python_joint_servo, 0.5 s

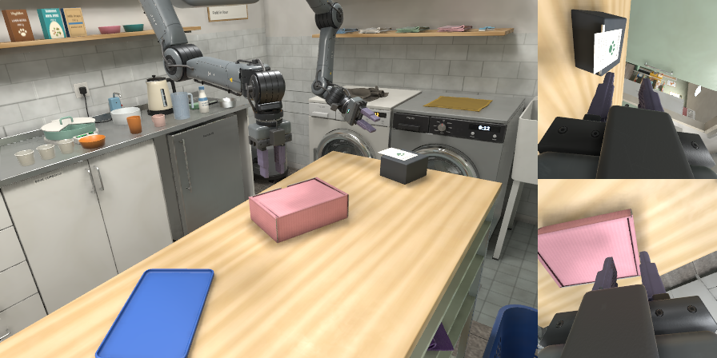R joints 19 -8 -19 68 29 -89 -9, 520 -103 194, 0 0 -100, 1 -100 0, 34. L joints -25 51 -52 81 60 3 151, 288 451 161, 93 10 -34, 34 4 94, 36. Torso joints 763. Base. Camera 1306 -519 559, -81 42 -40, 48 88 -6
right.servo_j([0.339, -0.134, -0.332, 1.191, 0.504, -1.557, -0.156])
right.gripper.move(0.034)
left.servo_j([-0.438, 0.897, -0.907, 1.417, 1.040, 0.050, 2.643])
left.gripper.move(0.036)
torso.move(0.763)
base.move(0.000, 0.000, 0.000)

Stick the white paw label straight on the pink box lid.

right.servo_j([0.346, -0.140, -0.337, 1.182, 0.558, -1.556, -0.204])
left.servo_j([-0.437, 0.900, -0.910, 1.419, 1.042, 0.048, 2.644])
torso.move(0.710)
